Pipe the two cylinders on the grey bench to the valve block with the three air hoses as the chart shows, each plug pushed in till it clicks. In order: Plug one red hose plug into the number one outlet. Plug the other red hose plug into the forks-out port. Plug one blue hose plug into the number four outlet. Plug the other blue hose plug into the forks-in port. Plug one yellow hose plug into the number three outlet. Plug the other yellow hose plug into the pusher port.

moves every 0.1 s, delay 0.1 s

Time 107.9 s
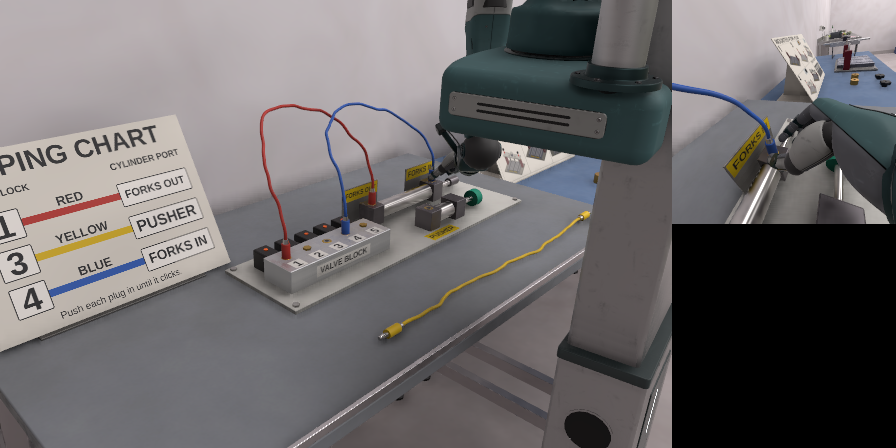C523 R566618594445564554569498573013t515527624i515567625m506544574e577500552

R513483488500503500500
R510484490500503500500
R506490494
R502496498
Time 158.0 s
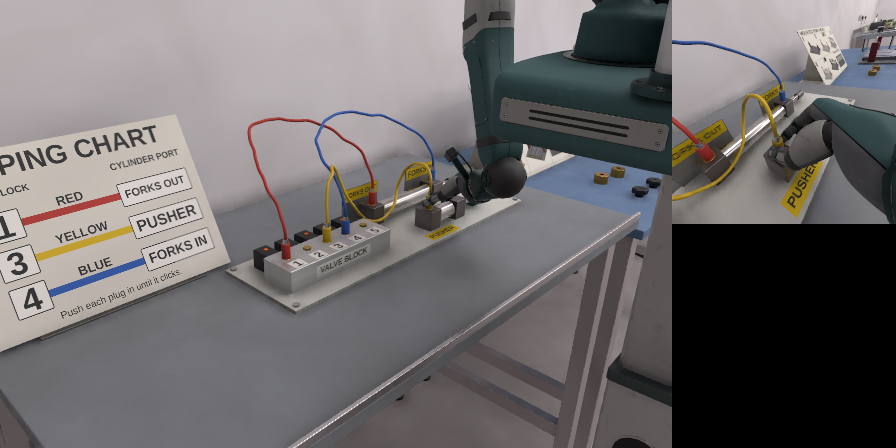C523 R555621555433564537547499588001t519536624i516559625m506545562e570507537

R500500499
R500499499
R500498500
R501497500t501535482
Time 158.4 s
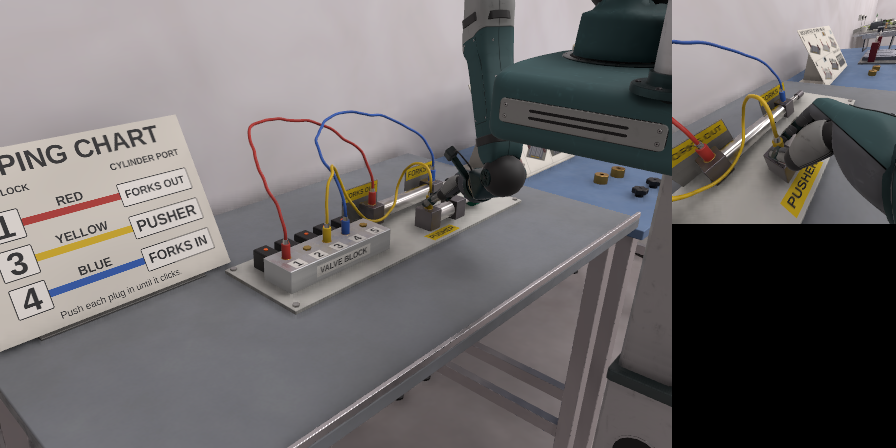C523 R555621556433564536547499588002t518535624i516558625m506545562e570506537

R501497500t501533484i507467482
Rt501534483i507466481
Rt502536481i508465479
hold
R501500500
hold
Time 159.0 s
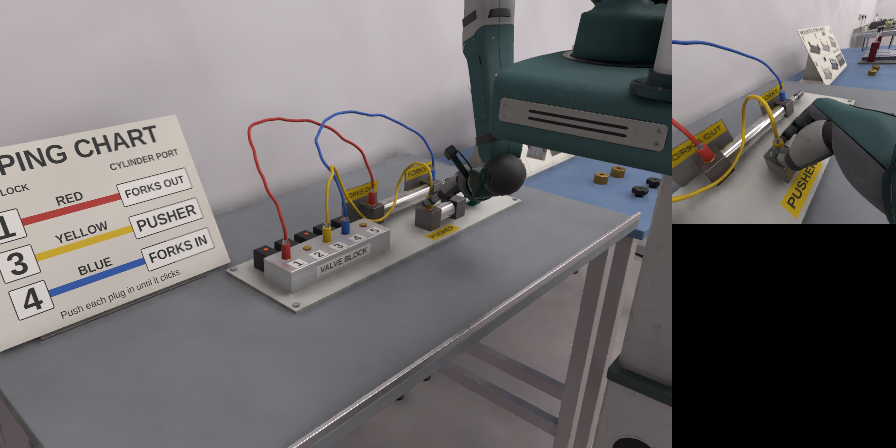C523 R555621556433565536547500588002t517535624i516558625m506545562e571506537

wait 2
Rt501531485i506469483
Rt500514495i503486495
Rt500499500i500501500
Rt500497500i499503500
R500499500t500496500i499505500
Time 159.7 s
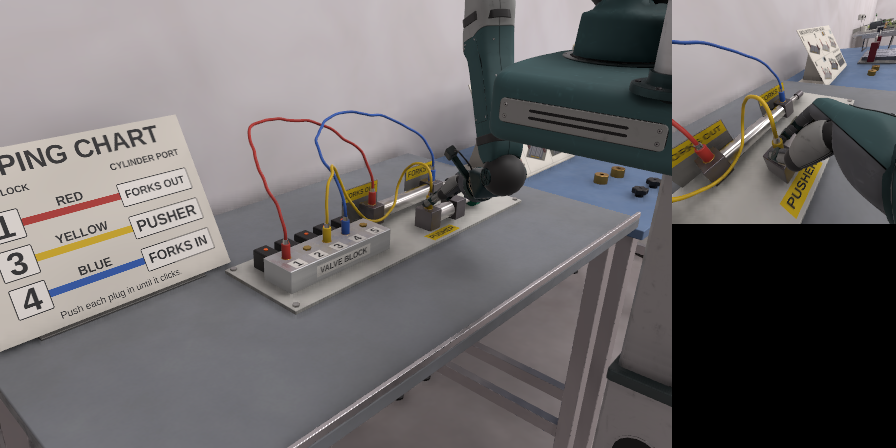C523 R555621556433564537548500588006t518532624i516560625m506545562e571506537

Rt499494500i499507500m500499504
Rt498494500
Rt498497500i500503500m500499508
hold
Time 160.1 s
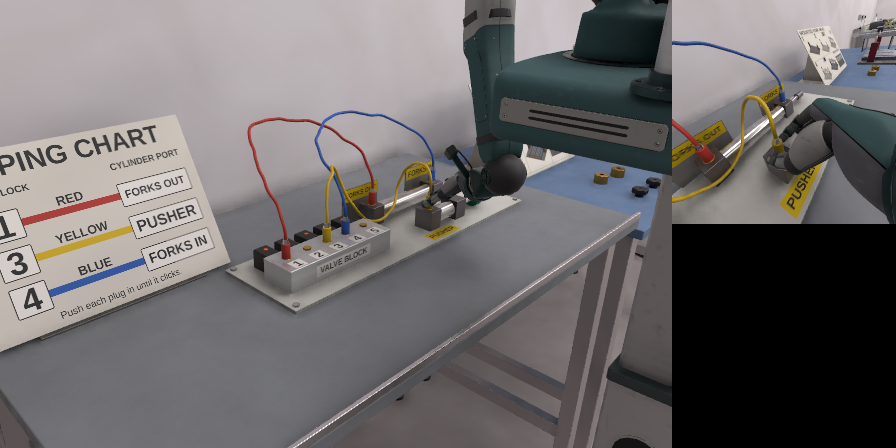C523 R555621556433564537547500588014t516526624i515567625m506543568e571506537

Rt499501500
Rm500501503
Rm500500502
Rm500500502
Rm500500502
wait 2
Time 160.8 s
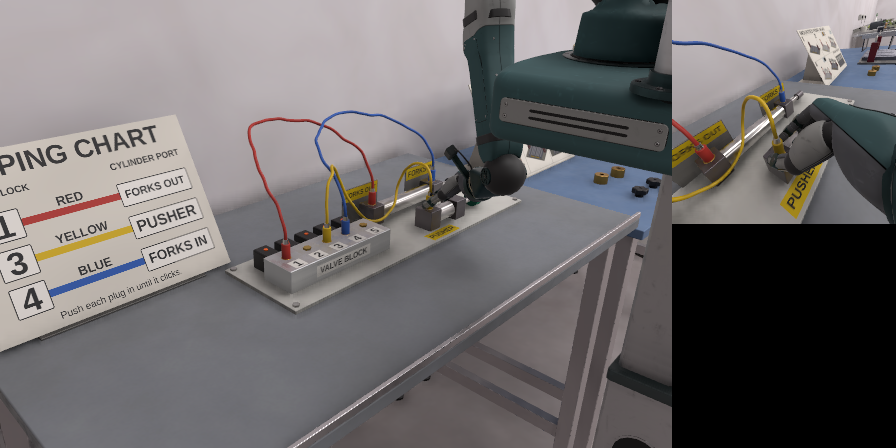C523 R555621556433564537547500588013t515527624i516567625m507544573e571506537

R499500499
hold
hold
hold
R507494496500502500500
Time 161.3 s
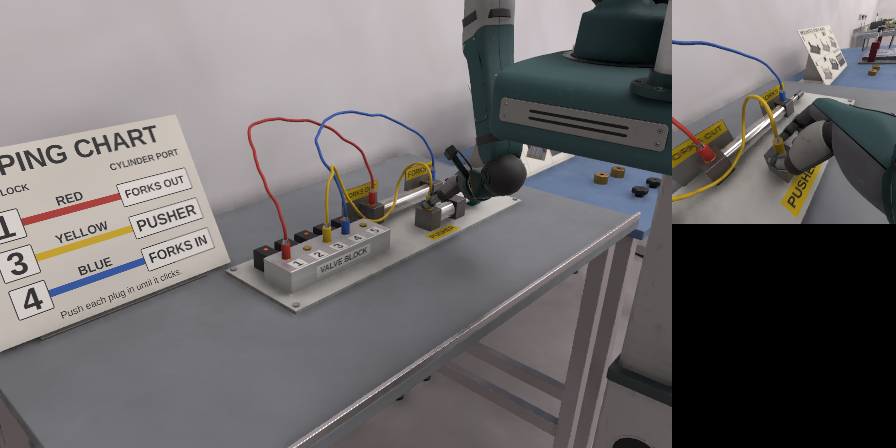C523 R555621555433564536547500588013t515527624i516567625m507544574e570506537

R515488491500503500500
R522480484500505500500
R524476477500505500500
R523480466500504500500
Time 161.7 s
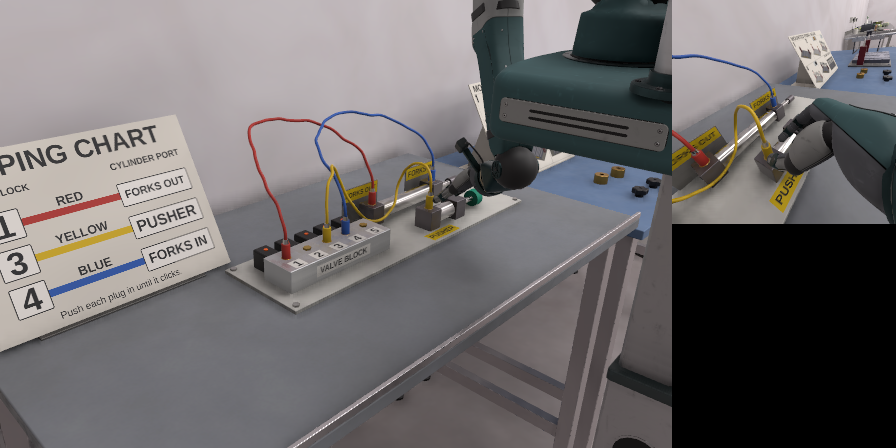C523 R563613549435565540552500585013t515527624i516567625m507544574e575502538

R519488458500503500500
R515493458
R511496462500501500500
R509498469500501500500
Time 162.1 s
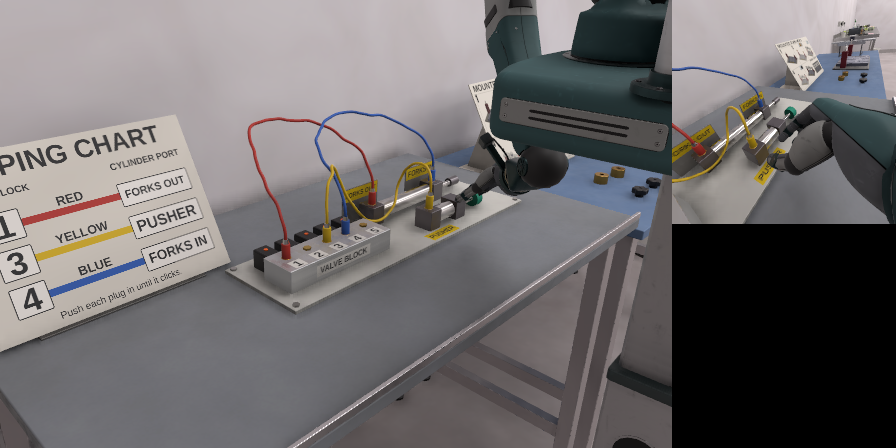C523 R570609532437565542555500583013t515527624i516567625m507544574e578508539

R507498477500501501500
R504499487
R501500495
hold
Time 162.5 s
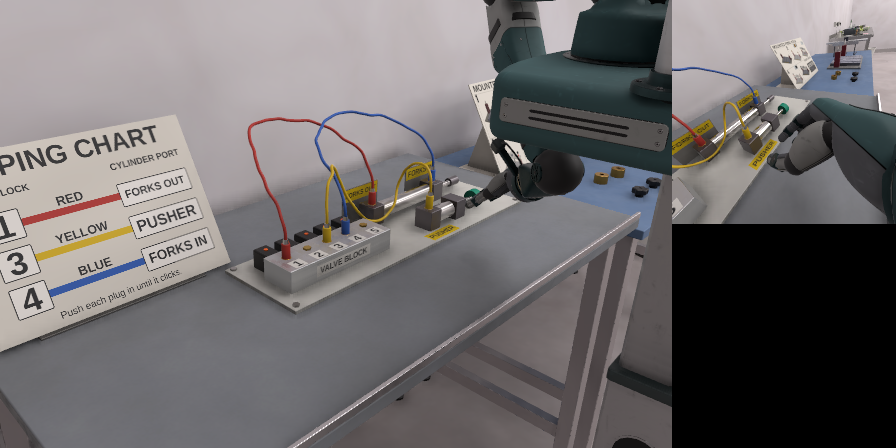C523 R572609527437565543556500583013t515527624i516567625m507544574e579513539

hold
R500500500500500500500
hold
hold
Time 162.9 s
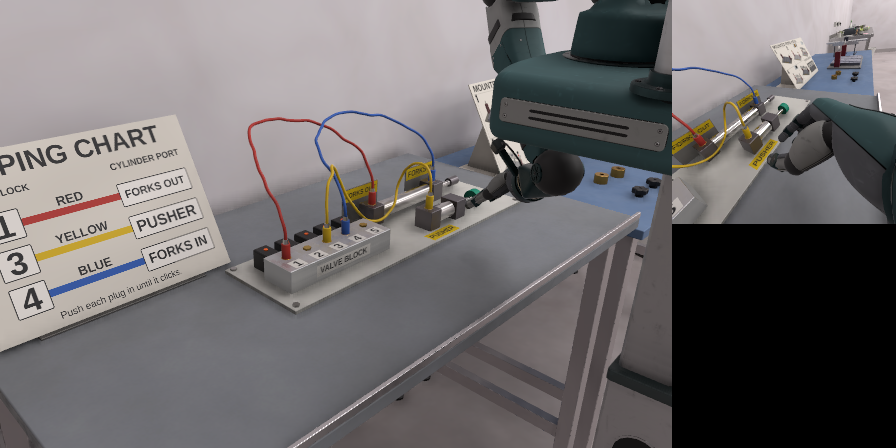C523 R572609527437565543556500583013t515527624i516567625m507544574e579513539

hold
hold
hold
hold
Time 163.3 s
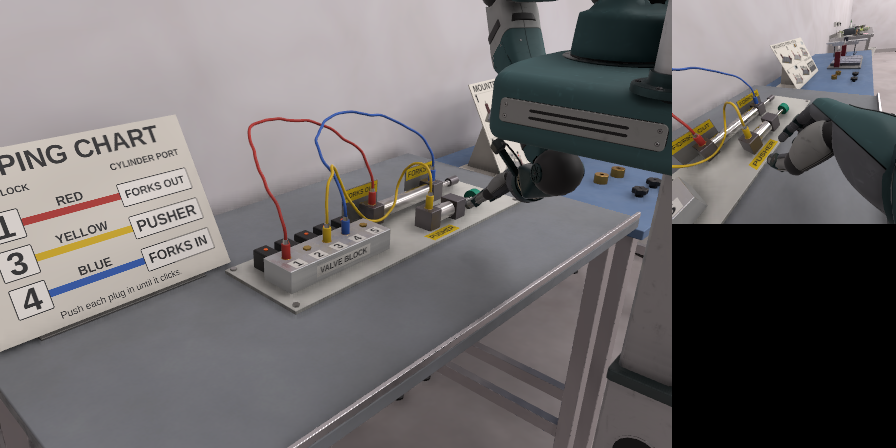C523 R572609527437565543556500583013t515527624i516567625m507544574e579513539

done
